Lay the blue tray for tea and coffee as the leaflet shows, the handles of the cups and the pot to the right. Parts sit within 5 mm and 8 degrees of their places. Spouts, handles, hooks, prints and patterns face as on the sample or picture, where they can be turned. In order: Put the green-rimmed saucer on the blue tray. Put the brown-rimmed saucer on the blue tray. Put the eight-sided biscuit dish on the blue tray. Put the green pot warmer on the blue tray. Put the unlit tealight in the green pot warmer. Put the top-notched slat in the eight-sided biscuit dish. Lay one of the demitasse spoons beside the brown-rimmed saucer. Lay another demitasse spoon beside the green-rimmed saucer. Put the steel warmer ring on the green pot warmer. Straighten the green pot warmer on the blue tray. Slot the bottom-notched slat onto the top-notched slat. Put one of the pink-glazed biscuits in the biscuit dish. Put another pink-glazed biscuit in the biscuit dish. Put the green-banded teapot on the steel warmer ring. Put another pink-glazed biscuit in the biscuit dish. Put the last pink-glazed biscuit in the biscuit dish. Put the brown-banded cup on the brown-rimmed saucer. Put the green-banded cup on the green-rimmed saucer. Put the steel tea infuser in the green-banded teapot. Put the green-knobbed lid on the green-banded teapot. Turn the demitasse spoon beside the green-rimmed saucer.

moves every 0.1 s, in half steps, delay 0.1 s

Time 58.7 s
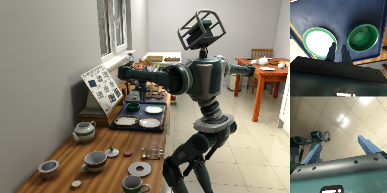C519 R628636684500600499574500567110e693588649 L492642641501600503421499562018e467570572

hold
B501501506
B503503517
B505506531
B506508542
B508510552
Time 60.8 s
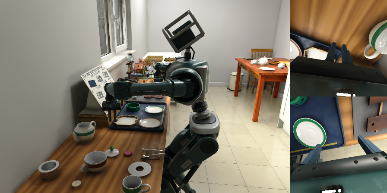C519 R523636673501600500514500599110e595588688 L446642553499600503400499496018e472570483

hold
hold
hold
L491500457500500500532
L480500413500498500500
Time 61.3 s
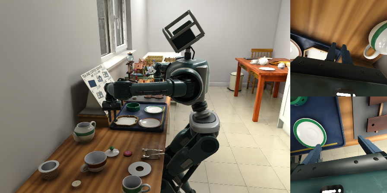C519 R523636673501600500514500599110e596588688 L446642552499600503400499497018e472570483

L476500395
L478500397498498500500
L478498397498498500500
L478498397498498500500
L478500397
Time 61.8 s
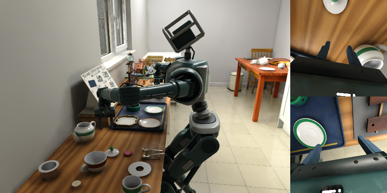C519 R523636673501600500514500599110e596588688 L440642524499600502400499494050e481570465

L476500397498498500500e536496454
L476500397500496498500
L475500399500496500500
L478500397
L478500397498498500500
